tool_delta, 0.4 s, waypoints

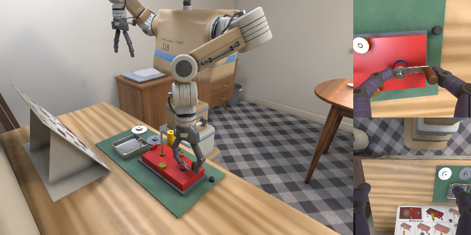R -251 184 1021, 0 100 0, 68 0 -73, 126, tips 0 -74 146, 0 74 147. L 33 443 518, 5 100 -7, 70 -9 -71, 57, tips 0 38 146, 0 -36 146. Base. Camera 522, 0 47 88, 100 0 0

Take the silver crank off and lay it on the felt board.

R500500500i500500500 L499502476500500501485t500484497i500523495 B500500500
